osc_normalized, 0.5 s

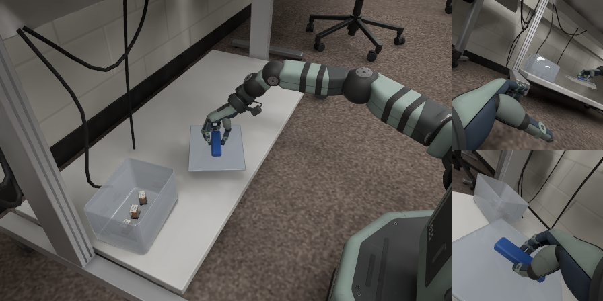R 679 -226 260, -3 33 -94, 87 47 13, 25, tips 13 18 105, 20 56 106, 5 56 105, -8 34 48. L 400 190 104, 33 -93 -14, -92 -29 -25, 81, tips 13 10 103, 18 -89 104, 3 -89 105, -11 -90 102. Camera 306 474 891, 33 -69 -64, -90 -44 0

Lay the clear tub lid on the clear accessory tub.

[0.080, 0.422, 0.507, -0.001, -0.001, -0.240, 0.75, 0.000, 0.000, 0.000, 0.000, 0.000, 0.000, 0.000, 0.000, 0.000, 0.000, 0.006, -0.005, 0.000, 0.000, 0.000, 0.000, 0.000, 0.000, -1.00, 0.000, 0.000, 0.000, 0.000, 0.000, 0.000, 0.000, 0.000, 0.000, 0.000, 0.000, 0.000]
